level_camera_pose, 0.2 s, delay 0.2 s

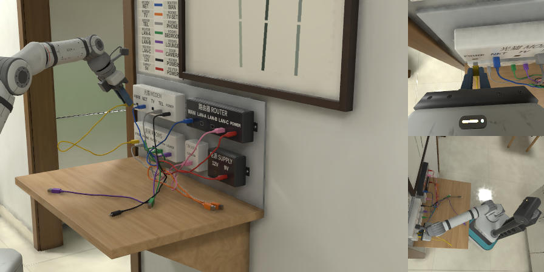R -256 348 1970, 46 83 33, 58 0 -81, 14. Base. Camera 564, 0 23 97, 100 0 0
R436587742546583533558500419014 B500500500

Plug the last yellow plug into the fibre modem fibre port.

R438587744545583534559501419000
